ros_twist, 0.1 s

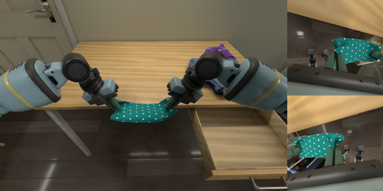R 522 -100 877, 0 42 -91, 1 -91 -42, 4. L 518 108 874, 0 -42 -91, 1 -91 42, 8. Base. Head 0 47. Camera 204 1 1281, 68 0 -73, 0 -100 0

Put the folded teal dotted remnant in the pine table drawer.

right_twist: {linear: {x: 0.000, y: 0.000, z: 0.000}, angular: {x: 0.00, y: 0.00, z: 0.00}}
right_gripper: {position: 0.004}
left_twist: {linear: {x: 0.000, y: 0.000, z: 0.000}, angular: {x: 0.00, y: 0.00, z: 0.00}}
left_gripper: {position: 0.008}
cmd_vel: {linear: {x: -0.004, y: -0.089}, angular: {z: 0.00}}
head: {pan: 0.00, tilt: 0.00}
